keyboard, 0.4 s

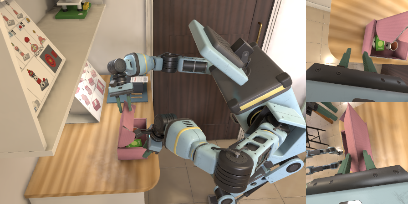R -132 726 952, 19 86 -48, -98 17 -7, 35. L -31 793 747, -38 91 18, 1 -19 98, 35. Base. Camera 915, 0 58 81, 100 0 0

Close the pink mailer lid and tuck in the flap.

R> d23 f14 w2 k1 e1 j13 x4 L> a3 r3 s5 i1
